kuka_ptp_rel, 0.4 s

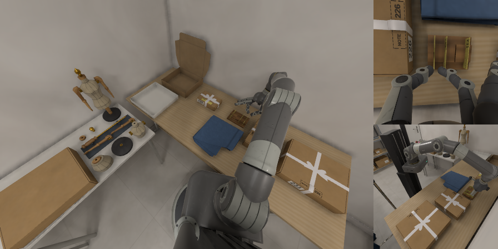R joints 16 67 -4 47 -18 96 -113, 716 -175 85, -20 19 -96, 47 88 8, 9, tips 0 -17 176, 30 124 157, 0 15 178, -30 125 157. Torso joints 740. Base. Camera 10 172 837, 54 12 -83, 22 -97 0

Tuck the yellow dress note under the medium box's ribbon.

PTP_REL {A1 0.10, A2 0.54, A3 -0.02, A4 -0.50, A5 0.02, A6 -0.02, A7 -0.07}
GRIP(8.3)
